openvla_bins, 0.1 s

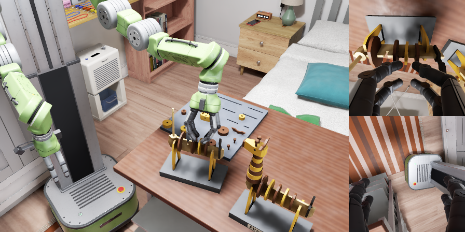R -422 155 1054, -12 66 74, -62 -63 47, 126, tips 18 -74 147, 18 74 147, -18 74 147, -18 -74 147. L 83 66 979, -12 94 32, 92 22 -31, 15, tips 18 16 146, 18 -15 146, -18 -15 146, -18 15 147. Base. Camera 855, -3 -79 -62

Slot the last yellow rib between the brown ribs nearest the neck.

128 128 128 128 128 128 255 128 128 128 128 128 128 128 128 128 128 128 128 128 124 126 128 128 128 34 128 128 128 128 128 128 128 128 128 128 128 128 128 128 128
